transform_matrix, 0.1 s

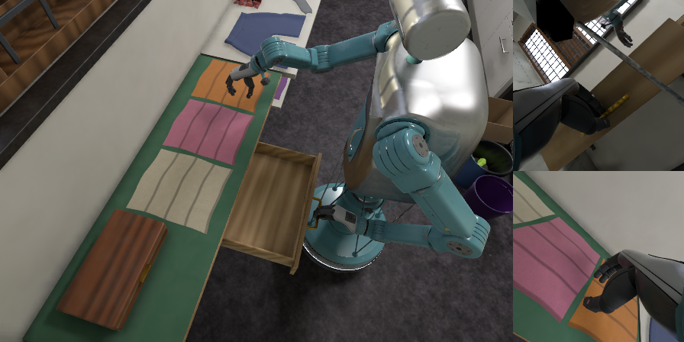R 576 -69 893, 0 0 -100, 100 0 0, 43, tips 15 18 124, 21 76 125, 4 76 125. L 188 222 688, 79 0 -61, -61 -1 -79, 5, tips 15 -33 125, 21 -52 124, 4 -52 124. Base. Camera 311 730 1696, 12 -52 -85, -96 -29 4
right matrix: 0.001 1.000 -0.004 0.576 1.000 -0.001 0.000 -0.069 0.000 -0.004 -1.000 0.893; gripper: 0.043; thumb: 0.015 0.018 0.124; index: 0.021 0.076 0.125; middle: 0.004 0.076 0.125
left matrix: 0.004 -0.613 0.790 0.188 -1.000 -0.005 0.001 0.222 0.004 -0.790 -0.613 0.688; gripper: 0.005; thumb: 0.015 -0.033 0.125; index: 0.021 -0.052 0.124; middle: 0.004 -0.052 0.124
base: 0.000 0.000 0.000

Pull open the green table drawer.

right matrix: 0.001 1.000 -0.003 0.576 1.000 -0.001 0.000 -0.069 0.000 -0.003 -1.000 0.893
left matrix: 0.003 -0.616 0.788 0.186 -1.000 -0.004 0.001 0.222 0.002 -0.788 -0.616 0.691; gripper: 0.013; thumb: 0.015 -0.030 0.124; index: 0.021 -0.062 0.125; middle: 0.004 -0.063 0.125
